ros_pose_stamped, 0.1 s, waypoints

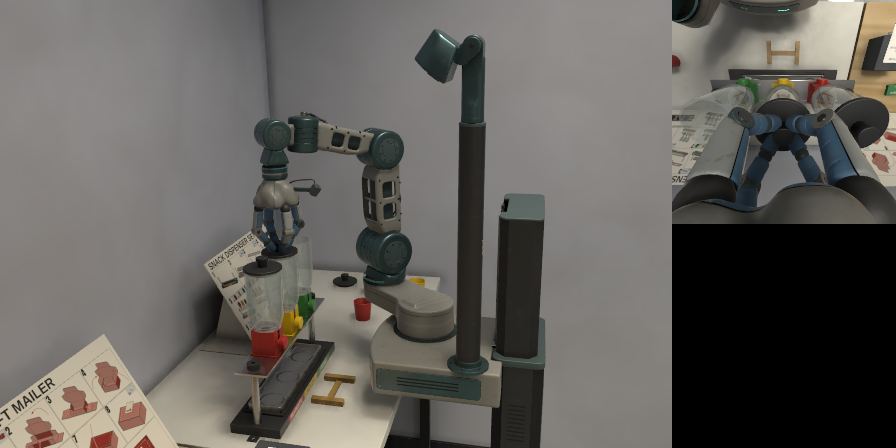R 393 98 381, 0 1 -100, 69 72 1, 17, tips 0 -18 156, 16 0 156, 0 18 157, -20 0 156. Base. Camera -183 1470 851, 29 -92 -28, -96 -29 -4
pose: {position: {x: 0.3926, y: 0.0983, z: 0.3812}, orientation: {x: -0.371, y: -0.929, z: -0.004, w: 0.002}}
gripper: {position: 0.0166}
thumb: {thumb_x: 0.0000, thumb_y: -0.0176, thumb_z: 0.1561}
index: {index_x: 0.0160, index_y: 0.0000, index_z: 0.1564}
middle: {middle_x: 0.0000, middle_y: 0.0180, middle_z: 0.1566}
ring: {ring_x: -0.0201, ring_y: 0.0000, ring_z: 0.1562}
base: {forward: 0.0000, left: 0.0000, turn_left: 0.000}

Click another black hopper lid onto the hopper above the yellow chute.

pose: {position: {x: 0.3915, y: 0.0983, z: 0.3867}, orientation: {x: -0.376, y: -0.927, z: -0.003, w: -0.002}}
gripper: {position: 0.0027}
thumb: {thumb_x: 0.0000, thumb_y: -0.0002, thumb_z: 0.1469}
index: {index_x: -0.0104, index_y: 0.0000, index_z: 0.1401}
middle: {middle_x: -0.0010, middle_y: -0.0099, middle_z: 0.1388}
ring: {ring_x: 0.0078, ring_y: 0.0000, ring_z: 0.1395}
base: {forward: 0.0002, left: 0.0000, turn_left: -0.001}
